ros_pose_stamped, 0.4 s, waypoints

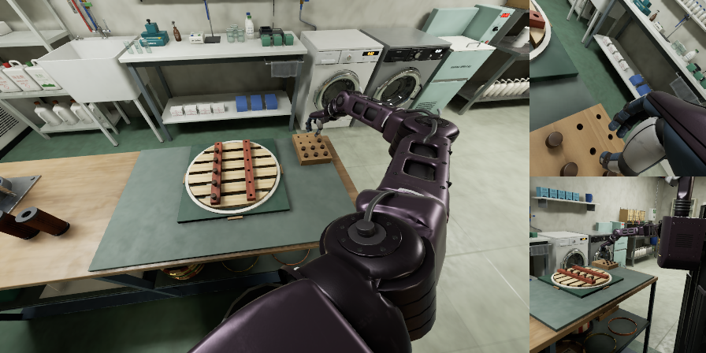R 461 -583 106, 1 0 -100, 99 -13 1, 26, tips 12 20 104, 20 58 105, 5 58 105, -8 34 56, -18 33 50. Base. Head -38 52. Camera 110 -51 570, 49 -38 -78, -62 -78 0
pose: {position: {x: 0.4605, y: -0.5833, z: 0.1061}, orientation: {x: 0.750, y: 0.661, z: 0.004, w: 0.001}}
gripper: {position: 0.0256}
thumb: {thumb_x: 0.0122, thumb_y: 0.0200, thumb_z: 0.1040}
index: {index_x: 0.0202, index_y: 0.0584, index_z: 0.1053}
middle: {middle_x: 0.0053, middle_y: 0.0579, middle_z: 0.1050}
ring: {ring_x: -0.0080, ring_y: 0.0342, ring_z: 0.0557}
little: {little_x: -0.0176, little_y: 0.0331, little_z: 0.0497}
base: {forward: 0.0000, left: 0.0000, turn_left: 0.000}
head: {pan: -0.668, tilt: 0.900}

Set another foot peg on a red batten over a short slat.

pose: {position: {x: 0.4404, y: -0.6227, z: 0.0651}, orientation: {x: 0.770, y: 0.639, z: -0.001, w: 0.001}}
gripper: {position: 0.0257}
thumb: {thumb_x: 0.0121, thumb_y: 0.0201, thumb_z: 0.1042}
index: {index_x: 0.0204, index_y: 0.0590, index_z: 0.1055}
middle: {middle_x: 0.0052, middle_y: 0.0580, middle_z: 0.1048}
ring: {ring_x: -0.0081, ring_y: 0.0342, ring_z: 0.0559}
little: {little_x: -0.0174, little_y: 0.0331, little_z: 0.0491}
base: {forward: 0.0000, left: 0.0002, turn_left: 0.000}
